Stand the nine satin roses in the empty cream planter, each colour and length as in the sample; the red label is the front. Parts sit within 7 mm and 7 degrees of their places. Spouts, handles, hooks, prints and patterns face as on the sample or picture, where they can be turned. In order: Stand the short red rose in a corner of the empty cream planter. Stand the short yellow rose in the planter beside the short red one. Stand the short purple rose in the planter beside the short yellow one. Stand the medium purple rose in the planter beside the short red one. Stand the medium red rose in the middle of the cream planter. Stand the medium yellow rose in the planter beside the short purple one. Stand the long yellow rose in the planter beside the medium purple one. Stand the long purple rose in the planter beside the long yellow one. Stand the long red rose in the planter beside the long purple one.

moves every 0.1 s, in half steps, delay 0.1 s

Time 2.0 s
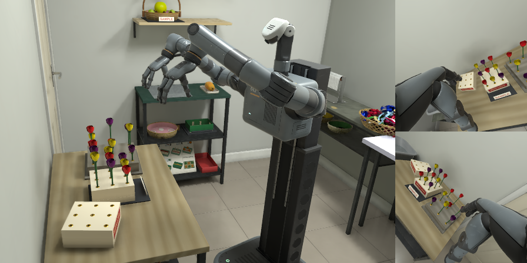C522 R454618676500600500416500446096t517487622i529606624m506607625r482607621e533619735 L480598568500600500584500555096t517513622i529394623m506393625r482393621e562575521

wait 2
Rr501490501
Rr504458495
Rr505437468
Rr504448448
Rr501477454
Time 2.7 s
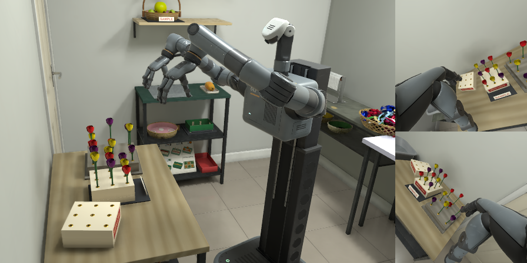C522 R454618676500600500416500446096t517487622i529606624m506607625r486564614e533619735 L480598568500600500584500555096t517513622i529394623m506393625r482393621e562575521

Rr500496476
hold
Rr500500497
B500500503
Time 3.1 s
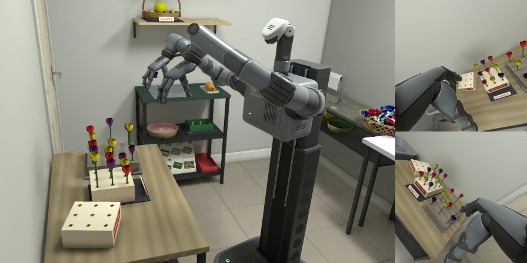C522 R454618676500600500416500446096t517487622i529606624m506607625r487540569e533619735 L480598568500600500584500555096t517513622i529394623m506393625r482393621e562575521

B501500510
B502500520
L501500496 B503500531
R499500494 B504500540
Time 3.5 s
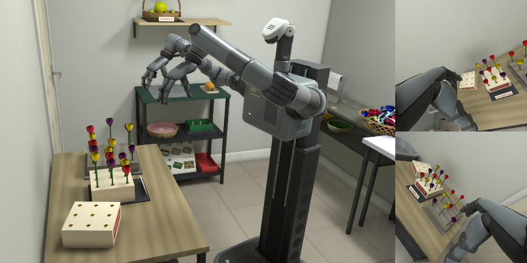C522 R452618673500600500417500444096t517487622i529606624m506607625r487540567e530619733 L481598565500600500582501557096t517513622i529394623m506393625r482393621e565575520

B505500548
B506500555
L501500498 B507500562
R501498498 B507500567
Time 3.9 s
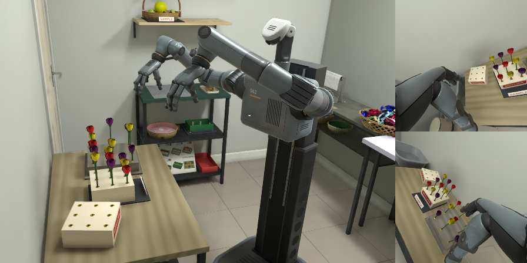C522 R446618650500600500426500433096t517487622i529606624m506607625r487540567e514619721 L490598547500600500573500568096t517513622i529394623m506393625r482393621e579575515

B507501572
L504500497 B508501577
B508501580
R501500498 B508501581
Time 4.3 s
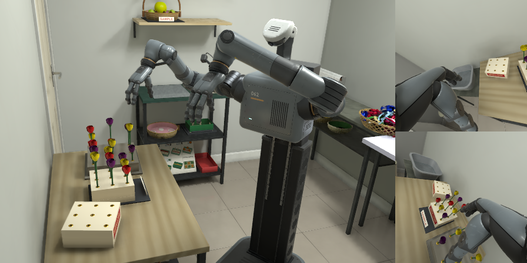C522 R442618619500600500440500420096t517487622i529606624m506607625r487540567e493619699 L504598527500600500560500580096t517513622i529394623m506393625r482393621e601575511

B508501580
B509501579
B508501577
B508501574
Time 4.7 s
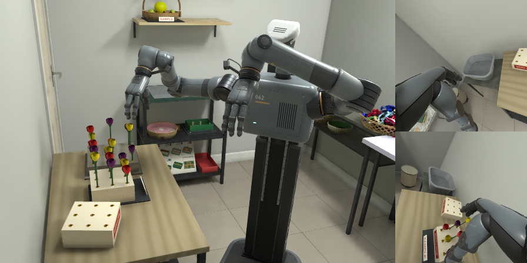C522 R446618579500600500461500408096t517487622i529606624m506607625r487540567e476619669 L530598505500600500538500592096t517513622i529394623m506393625r482393621e627575513

B507501568
B506501562
B506501555
L498498504 B505500548
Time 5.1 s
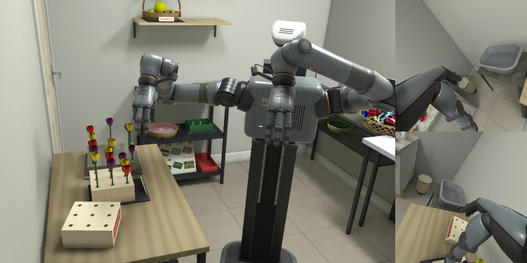C522 R460618542500600500485500401096t517487622i529606623m506607625r487540567e468619640 L559598489500600500515500599096t517513622i529394623m506393625r482393621e648575520

R499500503 B504500540
B503500532
B502500522
R499500503 B501500512
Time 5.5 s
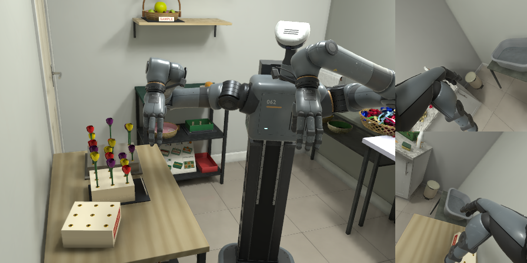C522 R469618525500600500496500400096t517487622i529606623m506607625r487540567e466619622 L574598485500600500503500600096t517513622i529394623m506393625r482393621e660575526

R497500503 L496500502
hold
hold
hold
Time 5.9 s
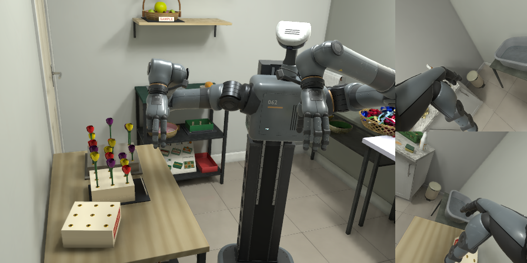C522 R472618521500600500500500400096t517487622i529606623m506607625r487540567e466619619 L578598484500600500500500600096t517513622i529394623m506393625r482393621e662575528

hold
hold
E488500
E463500
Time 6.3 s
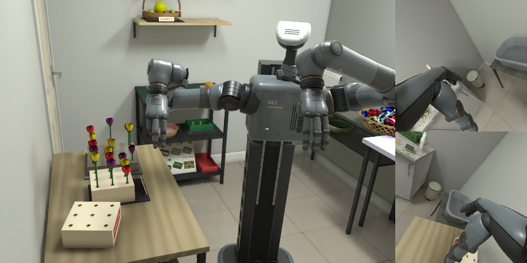C522 R472618521500600500500500400096t517487622i529606623m506607625r487540567e466619620 L578598484500600500500500600096t517513622i529394623m506393625r482393621e661575527

E431500
E399500
E374500
E359500
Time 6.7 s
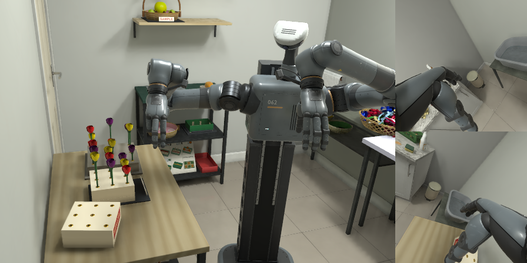C522 R472618521500600500499500400096t517487622i529606623m506607625r487540567e466619620 L577598484500600500500500600096t517513622i529394623m506393625r482393621e661575527

E357500
E368500
E391500
E423500
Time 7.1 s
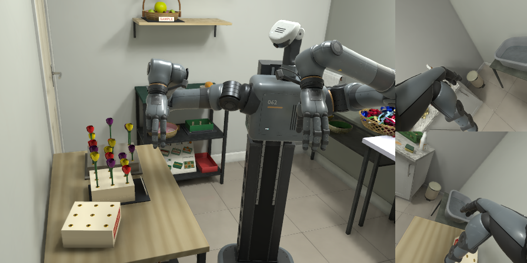C522 R472618521500600500500500400096t517487622i529606623m506607625r487540567e466619620 L577598484500600500500500600096t517513622i529394623m506393625r482393621e661575527

hold
hold
hold
hold
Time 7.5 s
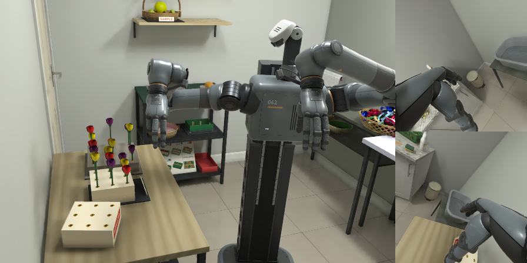C522 R472618521500600500500500400096t517487622i529606623m506607625r487540567e466619620 L578598484500600500500500600096t517513622i529394623m506393625r482393621e661575527

hold
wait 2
R486502521t500504501i500496501m500496500
R473506546500502500500t500510502i499491501m500490500
R461510565500508500500t500511501i499489501m500488500
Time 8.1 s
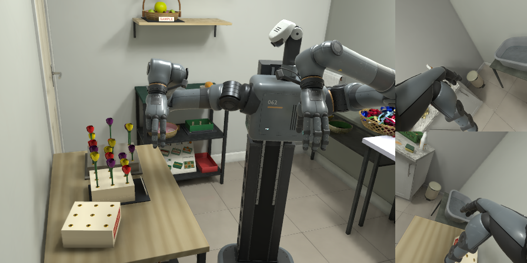C522 R471619523500600500500500400096t517488622i529605624m506606625r487540567e467620621 L578598484500600500500500600096t517513622i529394623m506393625r482393621e662575528

R453510577500512500500t500512501i499488500m500488500
R450510579500516500500t500511500i499489500m500488500
R453512577500520500500t500508501i500496500m500496500e535528551
R455512571502522500500t500501500i500499500m500499500e533522546
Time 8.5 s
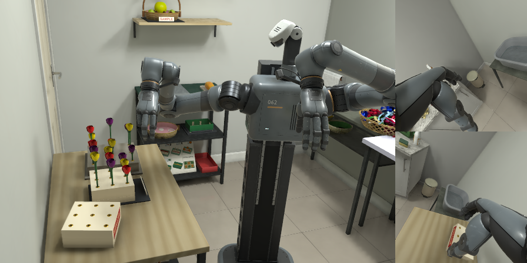C522 R463620537500600499493499400075t517501624i528591625m506593625r487540567e473630630 L577598484500600500500500600096t517513622i529394623m506393625r482393621e661575527

R457510569502524500500t500501500i500499500m500499500
R459510567502526500500t500513499i499492500m500492499r500500498
R461510563500526500500t500499500i500499500m500498500r500500501
R462510561500528500500t500502500i500498500m500497500r500500501
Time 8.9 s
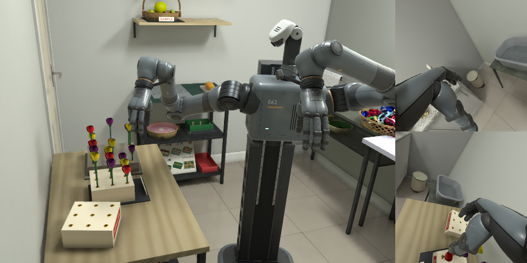C522 R452623554500600500473500404062t517508624i527586625m506587624r487540566e480635639 L577598484500600500500500600096t517513622i529394623m506393625r482393621e661575527

R462510559502528500500t500495500i500503500m500502501r500500501
R464510558502528500500i500501500m500501500
R464510558500528500500
R464510558500528500500
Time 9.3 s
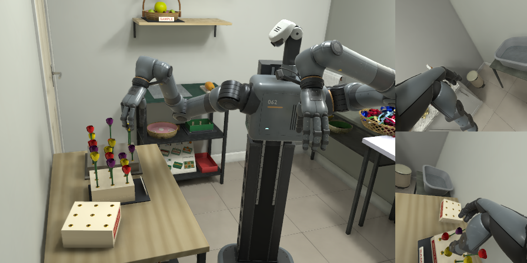C522 R445625566500600500455500410061t517508624i527586625m506586625r487540567e487638645 L577598484500600500500500600096t517513622i529394623m506393625r482393621e662575527

R464510558500528500500
R464512558502528500500
R464512558502528500500
R464512558500528502500
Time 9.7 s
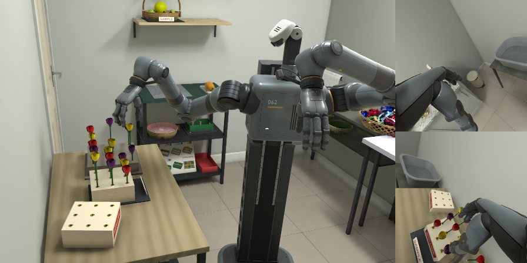C522 R436628581501600500435500424063t517507624i527586625m506586624r487540567e492640649 L577598484500600500500500600096t517513622i529394623m506393625r482393621e662575527

R464514560500530502500
R464514560500528500500
R464514560500526500500
R462516561502526500500
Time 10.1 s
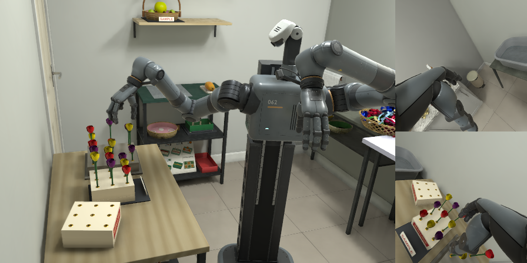C522 R428631594500600500420500440063t517507624i527586625m506586624r487540567e497642652 L578598484500600500500500600096t517513622i529394623m506393625r482393621e662575527

R459516563502526500500
R459518567500526500500e515496513
R457520569500524502500
R455524573500522502500
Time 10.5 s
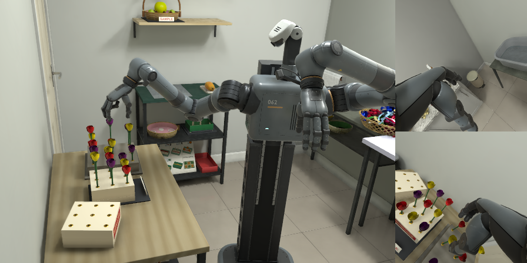C522 R419635608501600500410501457063t517507624i527586625m506586624r487540567e500641655 L577598484500600500500500600096t517513622i529394623m506393625r482393621e662575527

R455528575500518500500
R453534575502514500500
R455540573502510502500e497520484
R466544556500506502500e498530478
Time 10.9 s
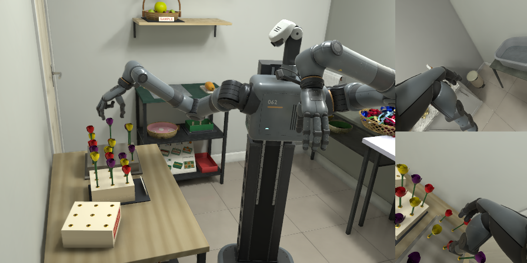C522 R409641624501600500405501470063t517507624i527586625m506586624r487540567e502641656 L578598484500600500500500600096t517513622i529394623m506393625r482393621e662575527

R478544535
R489528515
hold
hold
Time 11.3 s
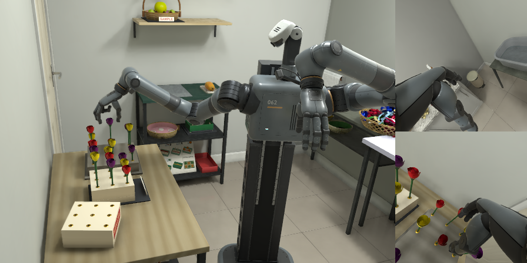C522 R403650633500600499404500473063t517507624i527586625m506586624r487540567e502645653 L577598484500600500500500600096t517513622i529394623m506393625r482393621e661575528

hold
hold
hold
R504526498t500504500i500496500m500495500
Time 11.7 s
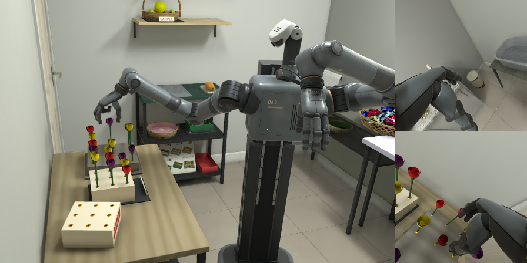C522 R403650633500600500404500473063t517507624i527586625m506586624r487540567e502645653 L577598484500600500500500600096t517513622i529394623m506393625r482393621e661575527

R506554498502502500500
R506574498i500496500m500495500
R504580498500500500500t500503500i500495500m500495500
R502572500t500504500i500495500m500495500
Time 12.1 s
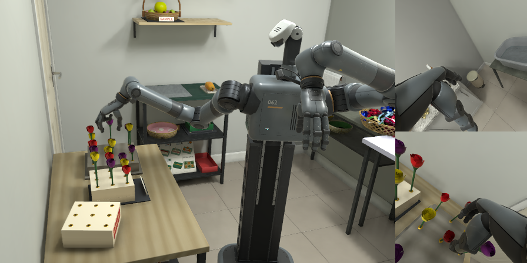C522 R405662632500600501404500473054t517511624i527582625m506581625r487540567e506650652 L578598484500600500500500600096t517513622i529394623m506393625r482393621e661575528

R500558500i500495500m500495500
R500540500t500504500i499495500m500495500
R502526500t500504500i500495500m500495500
R502514500t500504500i499494500m500495500
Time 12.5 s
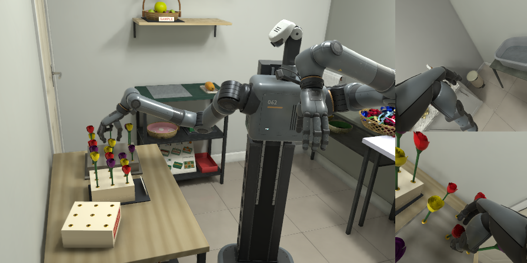C522 R405674632500600500404500473044t517515624i526575625m506575625r487540567e510655649 L577598484500600500500500600096t517513622i529394623m506393625r482393621e661575528

R500504500t500505500i499494500m500495500
Rt500505500i499494500m500495500
Rt500505500i499494500m500495500
Rt500505500i499494500m500495500
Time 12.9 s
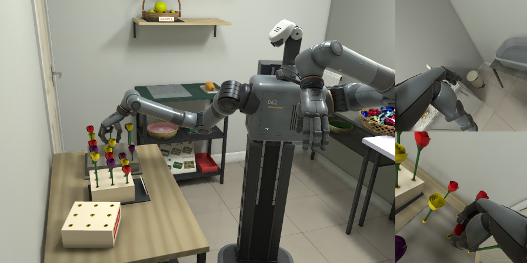C522 R405675632500600500404500473032t517520624i525568625m506569625r487540567e511655649 L577598484500600500500500600096t517513622i529394623m506393625r482393621e661575527

Rt500501500i499494500m500501500
Rt500504499i500498499m500499499
Rt500508498i500497498m500497498r500500498
Rt500510498m500495498r500500497
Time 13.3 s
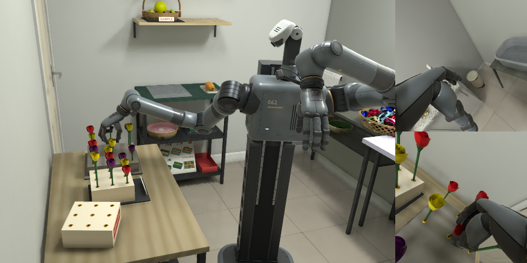C522 R405675632500600500404500473030t517520624i525565625m506568625r487540567e510655649 L577598484500600500500500600096t517513622i529394623m506393625r482393621e661575527

Ri500496499m500496499r500500497
R500494500r500500497
R500474500t501508499r500500497
R500450500r500500497
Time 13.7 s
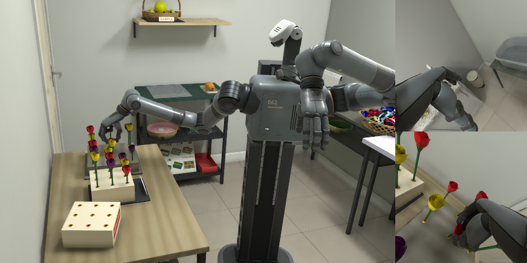C522 R405674632500600500404500473028t516522624i525566625m506568624r487540563e510655649 L577598484500600500500500600096t517513622i529394623m506393625r482393621e661575527

R500426500
R502406500i500495499m500495499r500500497
R502396498t501509499
R502396496t501509498r500501498
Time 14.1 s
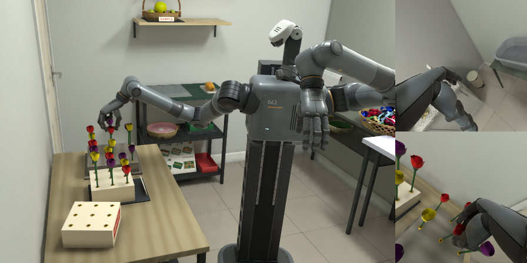C522 R405656633500600500404500473028t517522624i525565625m506568625r487540559e506650652 L577598484500600500500500600096t517513622i529394623m506393625r482393621e661575527

R501396490r500501498
R503400482t501510498
R509418461r500501499
R512440439500498500500m500495498
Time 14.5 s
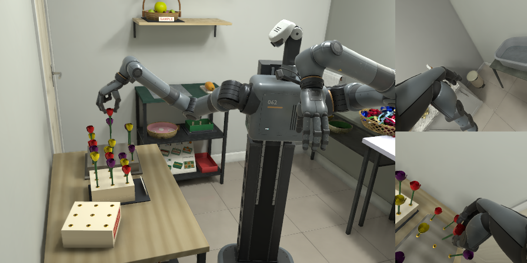C522 R405634630500600500404500473028t517522624i525565625m506568625r487541557e498640654 L577598484500600500500500600096t517513622i529394623m506393625r482393621e661575527

R514460417r500502499
R517476403t502510498
R517488397500498498500t502511498i500495498
R517492397500496498500
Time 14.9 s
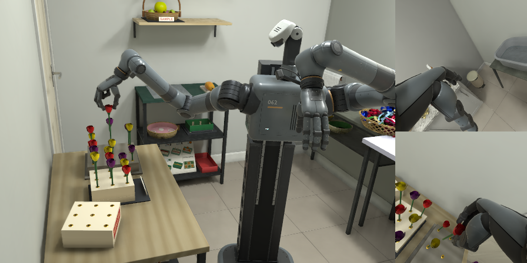C522 R408626611500600501404500472028t517522624i525565625m506567624r486543556e491636651 L577598484500600500500500600096t517513622i529394623m506393625r482393621e661575527

R519496399500496500500t501511498
R519498399498496500500
R519498399498496500500
R519496397500496500500
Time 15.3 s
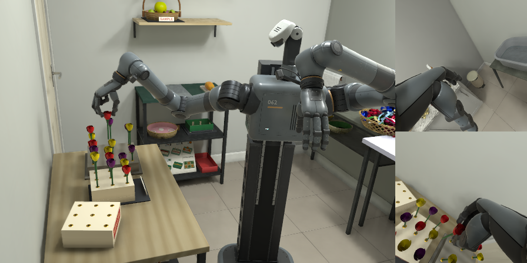C522 R412625588500600500405500469028t518522624i525565624m506567624r486543556e484635645 L578598484500600499500501600096t517513622i529394623m506393625r482393621e661575528

R519496397500496500500e466480466
R517498399500494500500e466476466
R517498399498494500500e467476462
R519498399498496500500
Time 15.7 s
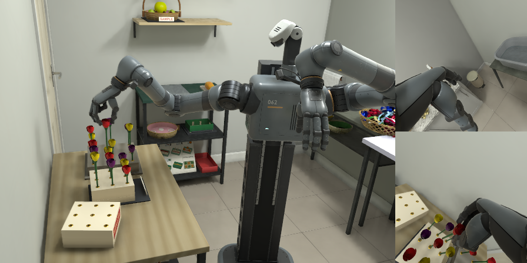C522 R416625565500600501406501466028t518522624i525565624m506567624r486543556e477631637 L577598484500600500500500600096t517513622i529394623m506393625r482393621e662575527

R519498399500496500500
R519498399500496502500
R519496399498494502500
R517496399e474460446
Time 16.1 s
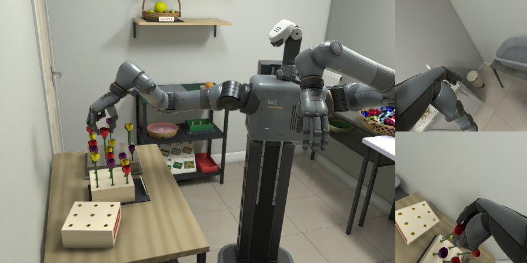C522 R420625543500600501407500463028t518522624i525565624m506567624r486543556e469625626 L577598484500600499500501600096t517513622i529394623m506393625r482393621e661575528

R517498399498496500500e476452444
R519498399e480446444
R519502399498496500500
R519506397
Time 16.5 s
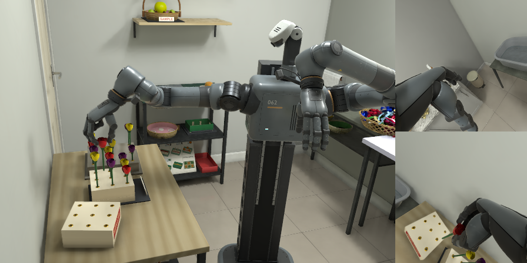C522 R424625520500600500408500460028t518522624i525565624m506567624r486543556e464614613 L577598484500600499500501600096t517513622i529394623m506393625r482393621e661575528

R517514401
R514526411
R511548433
R507570456t500511498i500495499
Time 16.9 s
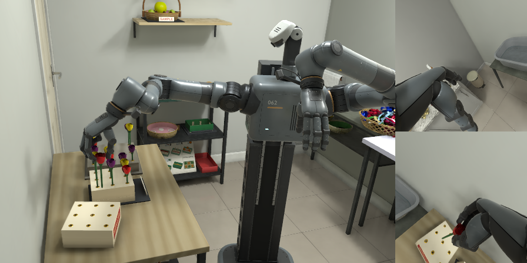C522 R427628501500600501409500459028t518522624i525565624m506567624r486543556e463599600 L578598484500600499500501600096t517513622i529394623m506393625r482393621e661575528

R502586478e505476492
R501592492e502488496
R500582498
R500560498
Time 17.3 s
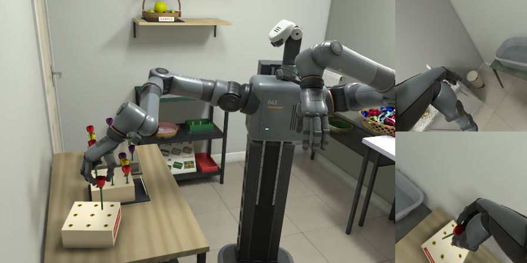C522 R428648495500600501409500459028t517522624i525565624m506567624r486543556e464592596 L577598484500600499500501600096t517513622i529394623m506393625r482393621e661575528

R500532500
hold
hold
hold
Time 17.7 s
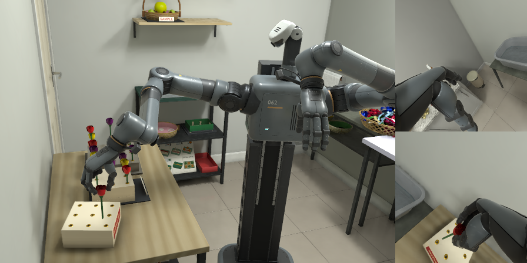C522 R428654495500600500409500459028t517522624i525565624m506567624r486543556e464592595 L577598484500600500500500600096t517513622i529394623m506393625r482393621e661575528

R502502498502500502500
R506504496e501496490
R506504496504500500500e501498492
R504506498504500500500e499506492
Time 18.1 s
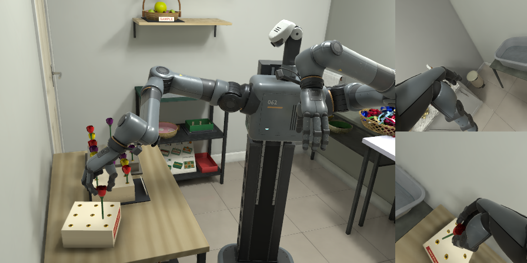C522 R429654494500600501409500459028t517522624i525565624m506567624r486543556e464591594 L577598484500600500500500600096t517513622i529394623m506393625r482393621e661575528

R504506496504500500500e497514492
R506510496504500500500e497518492
R504508496
R504510498502500500500
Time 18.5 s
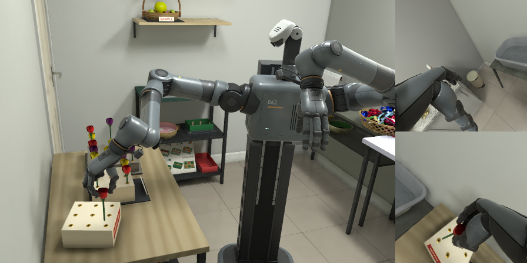C522 R430656493499600504409501459028t517522624i525565624m506567624r486543556e464593592 L577598484500600500500500600096t517513622i529394623m506393625r482393621e661575528

R504510498
R504508496502500500500
R502510498
R502510500
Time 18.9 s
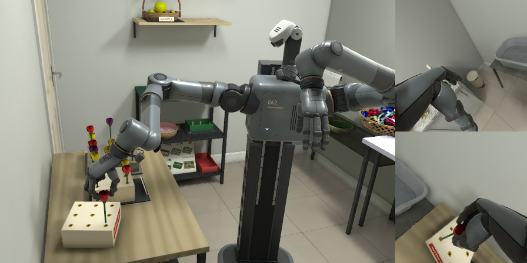C522 R431658493499600506409502459028t517522624i525565624m506567624r486543556e463597591 L578598484500600500500500600096t517513622i529394623m506393625r482393621e661575528

R502512500
R500512500
R500510502
R500510502
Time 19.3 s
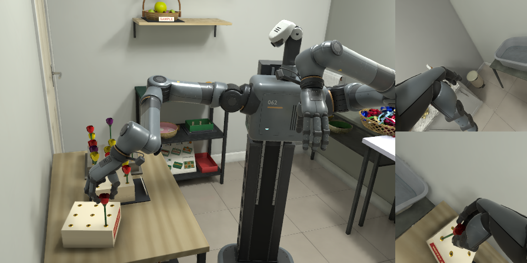C522 R431661493499600506409502459028t517522624i525565624m506567624r486543556e463599591 L578598484500600500500500600096t517513622i529394623m506393625r482393621e661575528

R500510500
R500510500
R500510500
R500512500
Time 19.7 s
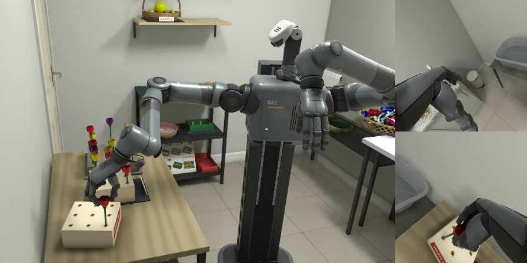C522 R431663493499600506409502459028t517522624i525565624m506567624r486543556e463600591 L577598484500600500500500600096t517513622i529394623m506393625r482393621e661575528

R500512500
R500510500
R500510500
R502510500
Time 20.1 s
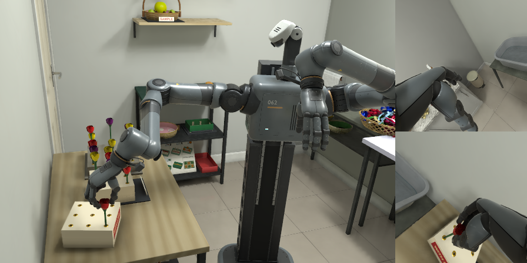C522 R431666493499600506409502459028t517522624i525565624m506567624r486543556e463602591 L577598484500600500500500600096t517513622i529394623m506393625r482393621e661575528

R502512500
R500512500
R500510502
R500510502
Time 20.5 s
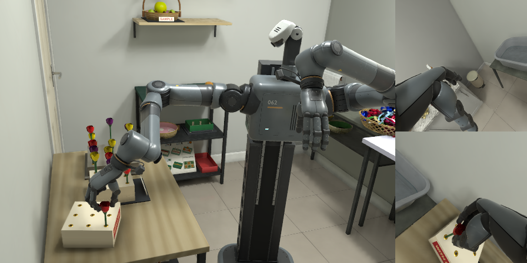C522 R431668493499600506409502459028t517522624i525565624m506567624r486543556e463604591 L577598484500600500500500600096t517513622i529394623m506393625r482393621e661575528

R500512500
R500512500
R500510500
hold
